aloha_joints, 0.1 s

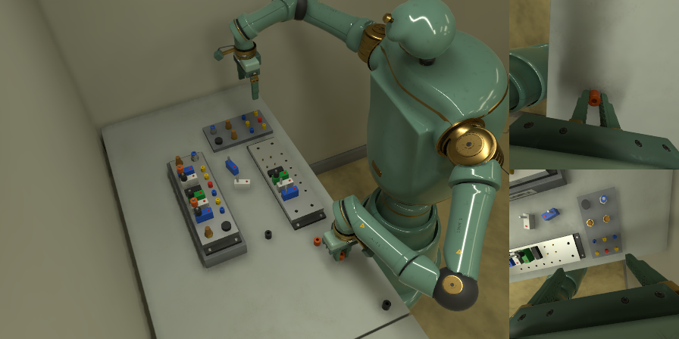R joints 106 67 -85 106 139 -124 76, 463 -361 1032, 0 0 -100, 11 -99 0, 110. L joints 63 54 -79 127 95 -106 22, 363 212 817, 0 0 -100, 99 11 0, 20. Torso joints 291. Camera 722 759 1920, -15 -64 -75, -96 28 -5
[1.098, 0.942, -1.380, 2.217, 1.667, -1.847, 0.378, 0.18, 1.848, 1.170, -1.487, 1.844, 2.422, -2.165, 1.326, 1.00, 0.291]

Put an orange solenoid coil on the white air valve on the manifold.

[1.107, 0.944, -1.379, 2.222, 1.680, -1.854, 0.384, 0.00, 1.847, 1.170, -1.487, 1.844, 2.422, -2.165, 1.326, 1.00, 0.291]
